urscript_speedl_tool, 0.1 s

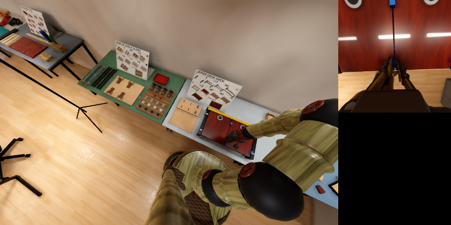R 476 935 161, 0 100 0, 90 0 -44, 13. Base. Camera 1053, 0 92 40, 100 0 0

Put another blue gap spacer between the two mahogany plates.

speedl(in_tool([-0.003, 0.000, 0.009, 0.00, 0.00, 0.00]), a=5)
rq_move(255)
set_base([0.000, 0.000, 0.00])
